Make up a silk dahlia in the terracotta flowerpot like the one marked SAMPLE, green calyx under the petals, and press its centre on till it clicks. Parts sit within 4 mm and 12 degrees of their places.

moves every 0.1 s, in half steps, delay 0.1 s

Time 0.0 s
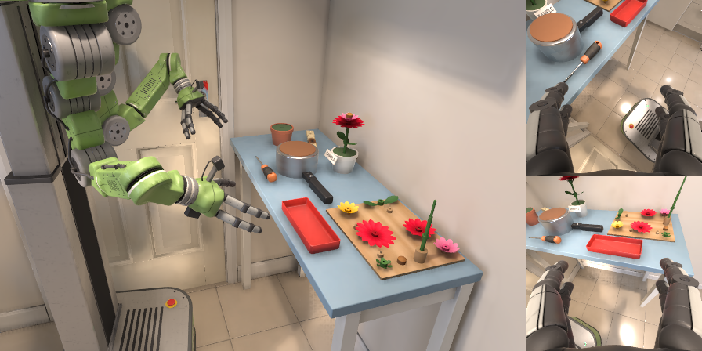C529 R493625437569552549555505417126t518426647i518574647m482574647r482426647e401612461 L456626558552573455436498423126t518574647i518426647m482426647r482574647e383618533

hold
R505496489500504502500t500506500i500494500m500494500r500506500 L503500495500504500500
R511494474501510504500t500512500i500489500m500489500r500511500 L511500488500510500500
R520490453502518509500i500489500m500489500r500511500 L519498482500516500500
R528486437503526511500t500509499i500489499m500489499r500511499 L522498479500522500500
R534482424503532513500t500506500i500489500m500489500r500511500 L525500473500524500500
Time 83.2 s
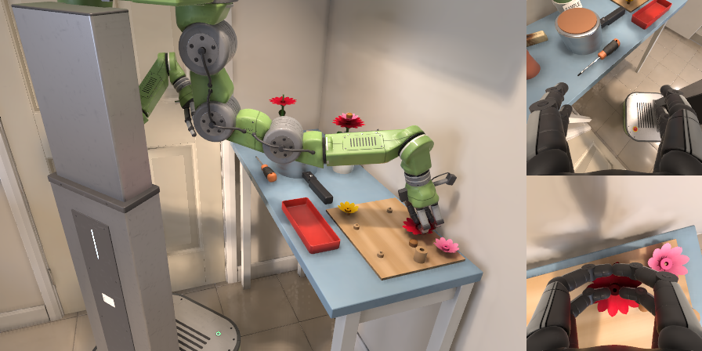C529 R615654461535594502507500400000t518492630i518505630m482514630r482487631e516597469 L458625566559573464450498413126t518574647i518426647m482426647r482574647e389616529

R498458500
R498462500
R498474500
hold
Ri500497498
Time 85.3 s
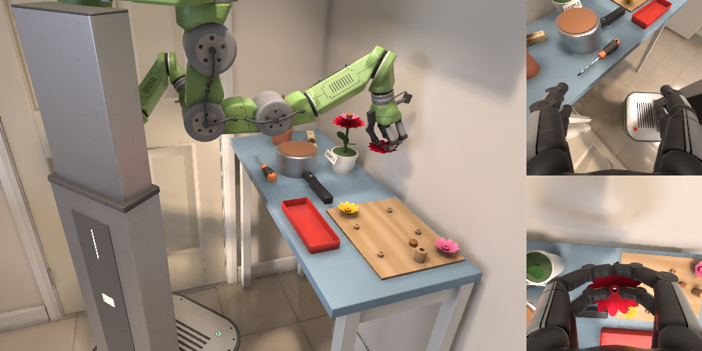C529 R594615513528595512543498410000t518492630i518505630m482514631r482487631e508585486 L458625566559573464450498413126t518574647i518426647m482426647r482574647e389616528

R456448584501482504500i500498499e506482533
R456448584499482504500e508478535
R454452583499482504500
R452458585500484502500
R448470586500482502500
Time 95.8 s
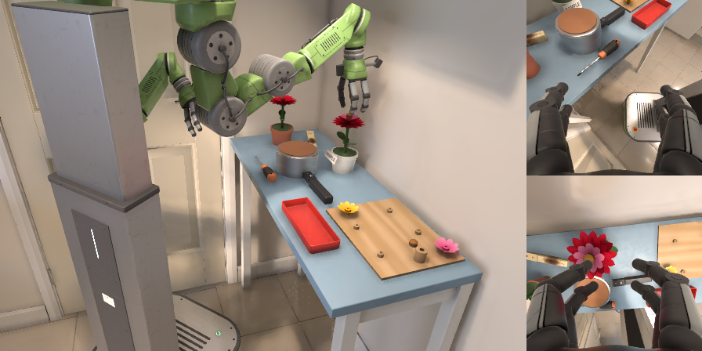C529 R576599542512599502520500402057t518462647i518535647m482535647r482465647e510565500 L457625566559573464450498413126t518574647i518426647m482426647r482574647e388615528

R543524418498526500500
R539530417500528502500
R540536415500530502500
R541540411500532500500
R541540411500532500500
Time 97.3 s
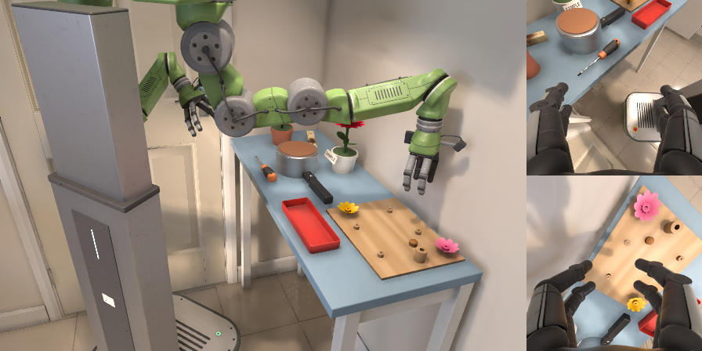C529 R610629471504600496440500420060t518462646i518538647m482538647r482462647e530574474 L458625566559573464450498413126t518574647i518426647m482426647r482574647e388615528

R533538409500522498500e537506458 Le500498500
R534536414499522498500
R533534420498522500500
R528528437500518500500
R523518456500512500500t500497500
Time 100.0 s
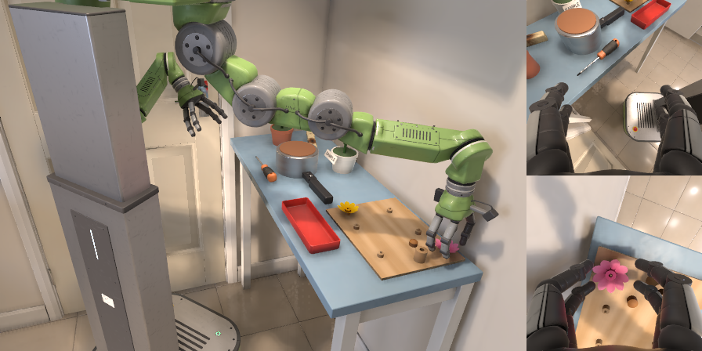C529 R620652440505600497421502439057t518464647i518538647m482538647r482462647e543575459 L457625565559573464450498413126t518574647i518426647m482426647r482574647e389615528

R511440515
R511450515t500489499
R511468513t500489499
Rt500489499
hold
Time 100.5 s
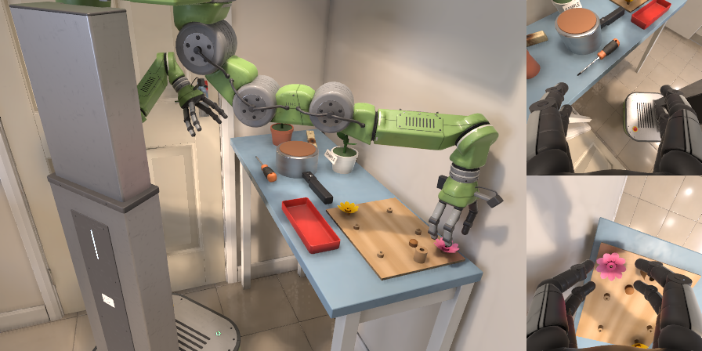C529 R620644440504600496421500439058t518464647i518538647m482538647r482462647e543572459 L457625566559573464450498413126t518574647i518426647m482426647r482574647e388615528

hold
R514486512t500489499
Rt500489498
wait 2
R502486507502492500500
R489486503502484500500
R475492500504474501500t500493499
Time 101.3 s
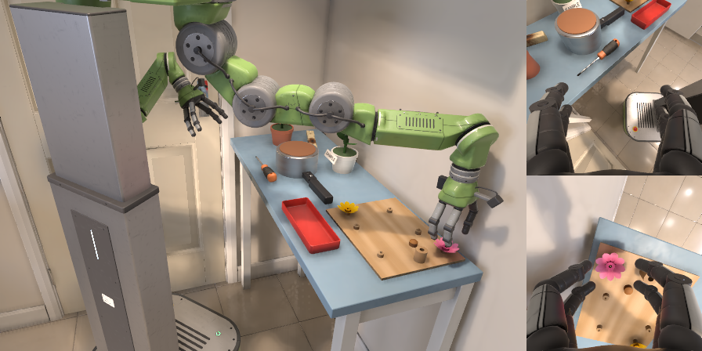C529 R619643440504600497423501436065t518457646i518538647m482538647r482462647e541573459 L457625565559573464450498413126t518574647i518426647m482426647r482574647e388615528

R465498493504466501500t500498500
R463498491504462501500t500507502
R469496490506458500500t500509502
R483498494502446500500t500508501
R492500498498430500500
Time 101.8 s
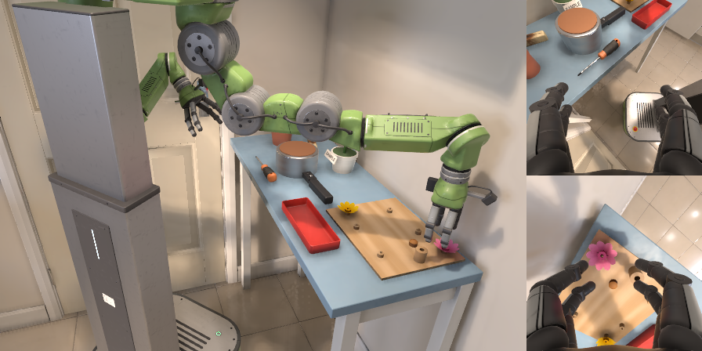C529 R613642438505600502445504416064t518458647i518538647m482538647r482462647e535577458 L458625566559573464450498413126t518574647i518426647m482426647r482574647e388615528

R500498502496412499500
R498500501496398499500
R498496501497392497500
R496496499495392497500
R497498497495392497500
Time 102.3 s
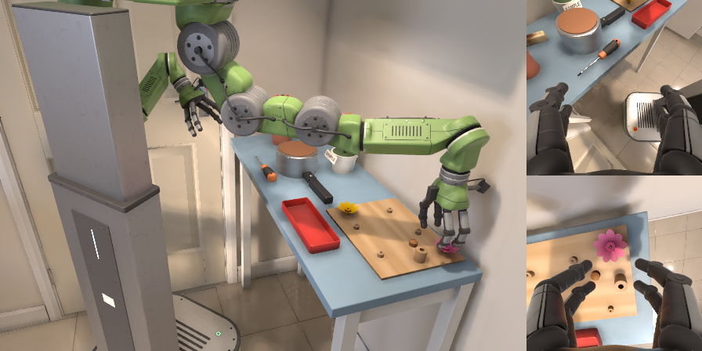C529 R612643438504600503525501403060t518462647i518538647m482538647r482462647e535580457 L458626566559573464450498413126t518574647i518426647m482426647r482574647e388615528

R498498500497390497500
R498498500497390497500
R498498500495390497500
R498498500495390497500
R496498501494390499500
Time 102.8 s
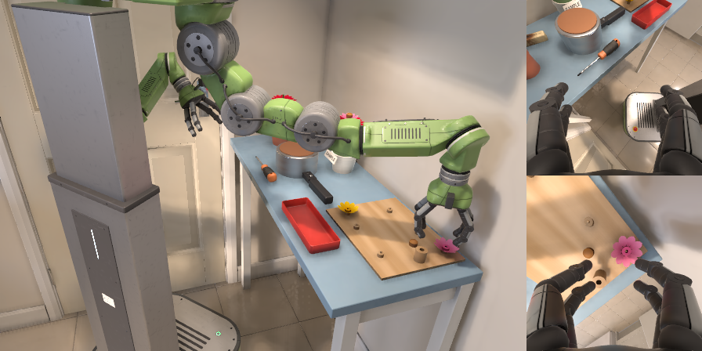C529 R612643438505600502598496480060t518462647i518538647m482538647r482462647e535584457 L458625566559573464450498413126t518574647i518426647m482426647r482574647e388615528

R496498499494392499500
R498498500495392497500
R498498500497390497500
R496498499497390497500
R496496499495392497500
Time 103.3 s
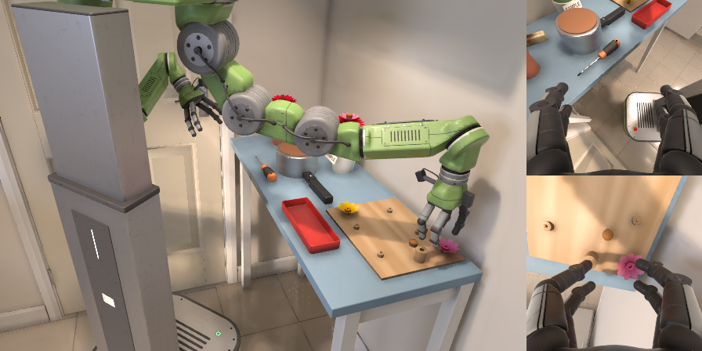C529 R612643438505600503568495573060t518462647i518538647m482538647r482462647e535587457 L458625566559573464450498413126t518574647i518426647m482426647r482574647e388615528

R496498499495394497500
R498498500495404497500
R500498500496418499500
R511498505496438499500
R525498508498454500500
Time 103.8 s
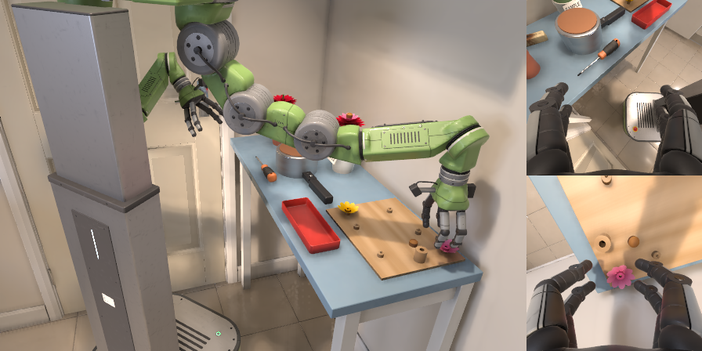C529 R612643438504600502494498600060t518462647i518538647m482538647r482462647e535588457 L458625566559573464450498413126t518574647i518426647m482426647r482574647e388615528

R531498510498462500500
R531496510499466498500
R524496510499470498500
R516496508499476498500
R507496504499486498500
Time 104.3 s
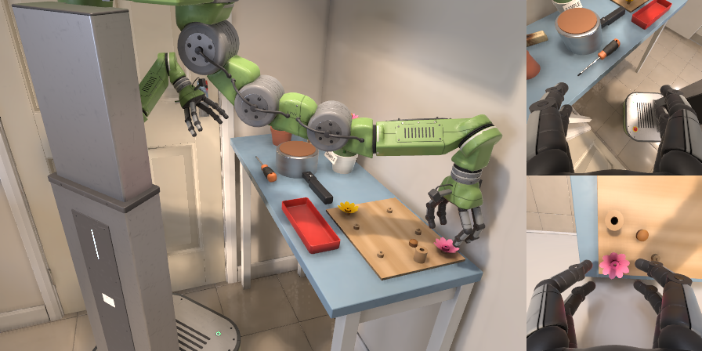C529 R620643441504600503459499591060t518462647i518538647m482538647r482462647e542582458 L458625566559573464450498413126t518574647i518426647m482426647r482574647e388615528

hold
hold
hold
hold
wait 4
R494514500500502500500
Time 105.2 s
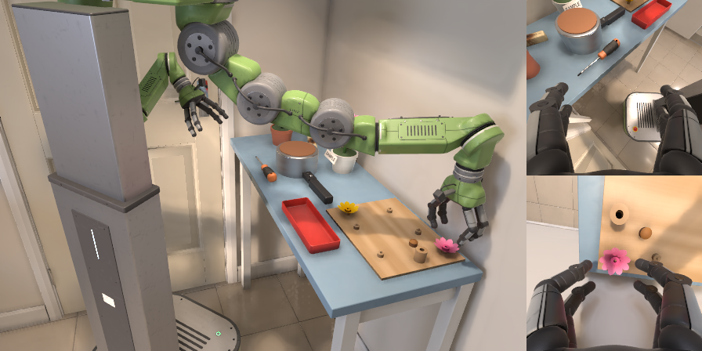C529 R621643441505600502453500588060t518462647i518538647m482538647r482462647e543581458 L458625566559573464450498413126t518574647i518426647m482426647r482574647e388615528

R492532500
R494540500500502500500
R496536499
R496530499
R496520499
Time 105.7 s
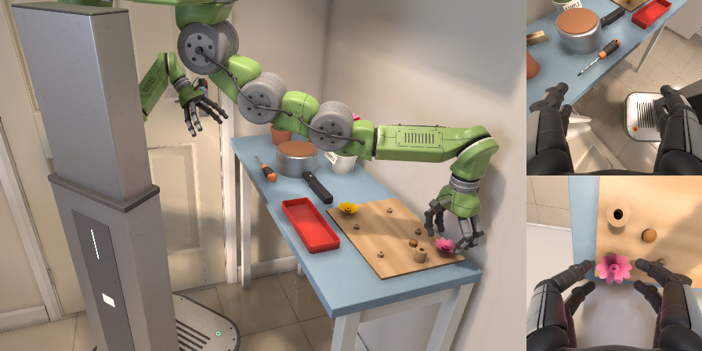C529 R621651441504600502455500589060t518462647i518538647m482538647r482462647e543583458 L458625566559573464450498413126t518574647i518426647m482426647r482574647e388615528

R498508500
R498500500
hold
hold
Rt500506500i500494500m500494500r500506500
Rt500511500i500489500m500489500r500511500
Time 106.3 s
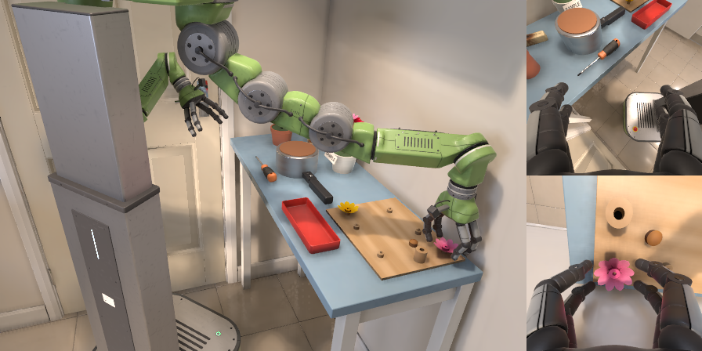C529 R621654441505600502455500589060t518462647i518538647m482538647r482462647e543584458 L458625566559573464450498413126t518574647i518426647m482426647r482574647e388615528

Rt500502499i500496499m500496499r500504499
Rt500505499i500492498m500492498r500508498
R496498499t500503499i500494498m500493498r500506498
Rt500506500i500493499m500492499r500507499
R496494499
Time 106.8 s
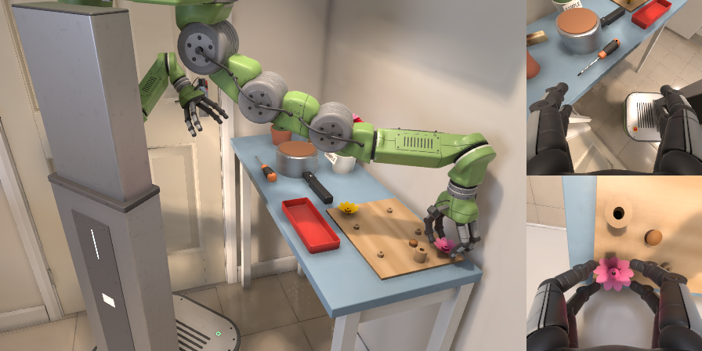C529 R621654441505600502455500589043t518469646i518529645m482529646r482471646e543584458 L458625566559573464450498413126t518574647i518426647m482426647r482574647e388615528

R496486499t500504500i500494500m500495500r500506500
R498476500t500504500i500495500m500496500r500506500
R498466500i500495500m500496500r500505500
R496470501t500499501i500503501m500503501r500497501
hold
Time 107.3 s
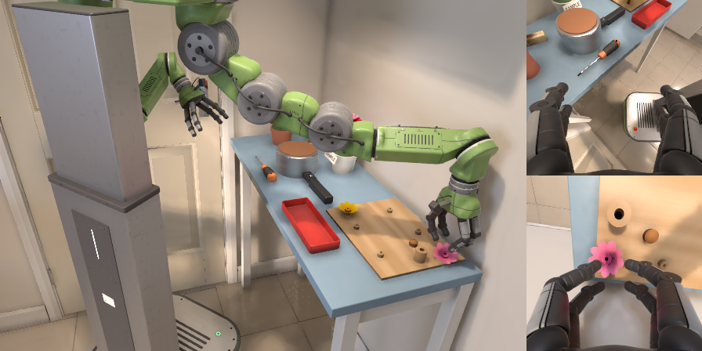C529 R621649441505600502455500589030t518476646i518522645m482522645r482478646e543583458 L458625566559573464450498413126t518574647i518426647m482426647r482574647e388615528

Ri500505501m500505501
hold
R496496493500494500500t500494499i500507500m500507500r500493500
R492492483500484500500t500489500i500512500m500512500r500488500
R489488477500478500500t500489500
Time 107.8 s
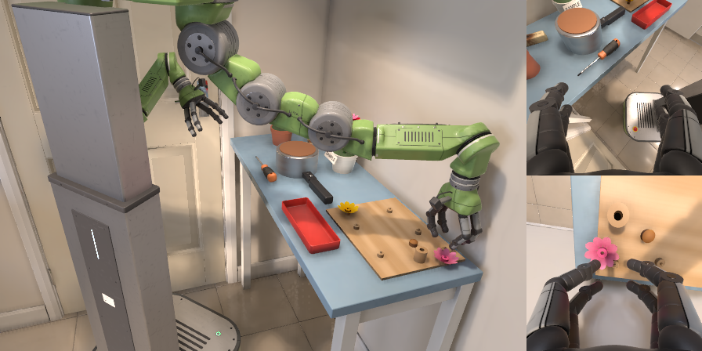C529 R621648441504600502453500588038t518473647i518527646m482527646r482473646e543583458 L458625566559573464450498413126t518574647i518426647m482426647r482574647e388615528

R488488474500476500500
R490488475500478500500
R489490477502480500500
R493492486502486500500
R495496495500494500500
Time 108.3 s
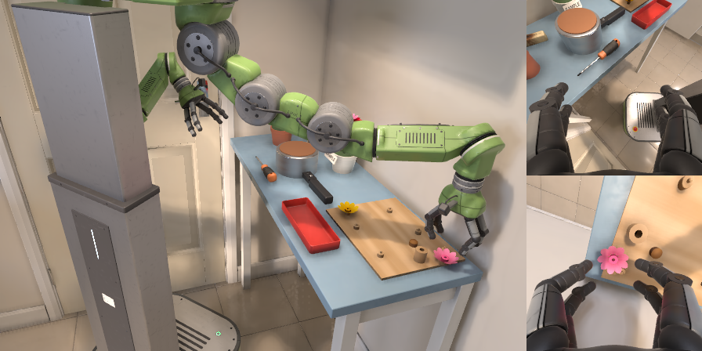C529 R619645435504600503436500577059t518462647i518537646m482537646r482463646e542582454 L458625566559573464450498413126t518574647i518426647m482426647r482574647e388615528

hold
hold
hold
hold
hold
R496516501500498500500
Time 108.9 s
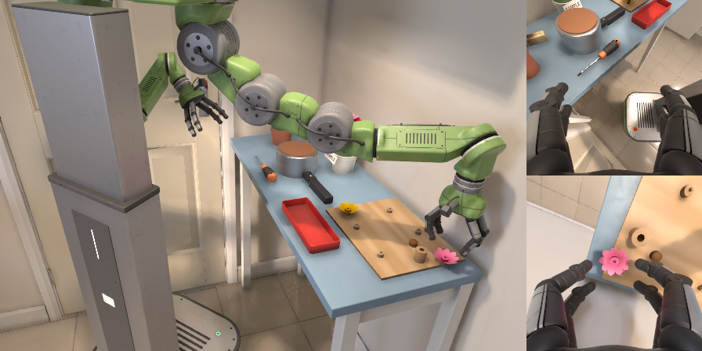C529 R618645434504600503434500575059t518462647i518537646m482538646r482463646e542582454 L458625566559573464450498413126t518574647i518426647m482426647r482574647e388615528

R496532501
R496540501500498500500
R496538499500498498500
R496532499
R496522499
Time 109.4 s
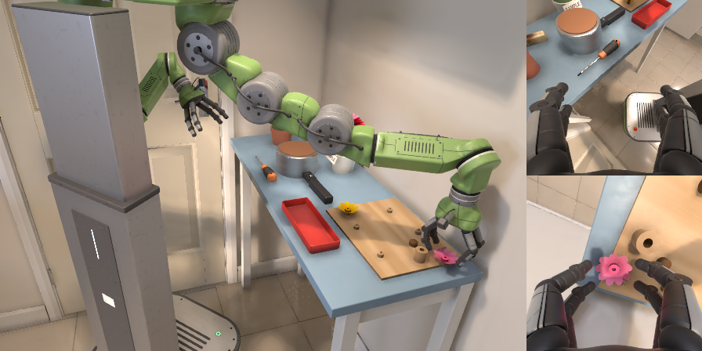C529 R618654434503600504433499574060t518462647i518537646m482538646r482463646e542583454 L458625566559573464450498413126t518574647i518426647m482426647r482574647e388615528

R496510499
R496502499
hold
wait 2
Rt500506500i500495500m500495500r500505500
Rt500511500i500489500m500489500r500511500
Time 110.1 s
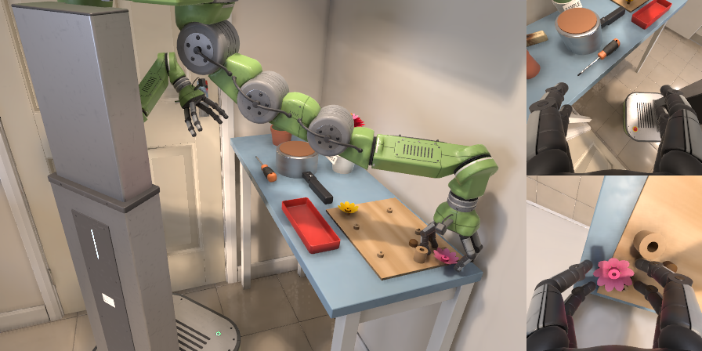C529 R618657434504600504433500574060t518462647i518537646m482538646r482463646e542584454 L458625566559573464450498413126t518574647i518426647m482426647r482574647e388615528

Rt500503500i500496500m500496500r500505500
Rt500505499i500492499m500492499r500508499
Rt500504500i500498500m500498500r500502500
Rt500503500i500497500m500497500r500503500
Rt500504499i500494499m500495499r500506499
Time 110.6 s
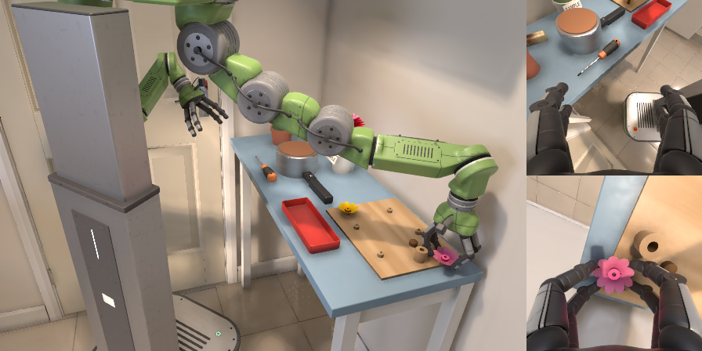C529 R618657434504600504433500574043t518470646i518529646m482529646r482472646e542584454 L458625566559573464450498413126t518574647i518426647m482426647r482574647e388615528

hold
R496494499t500505499i500492499m500494499r500506499
R496486499
R496480499t500505499m500498500
R496478499m500498500
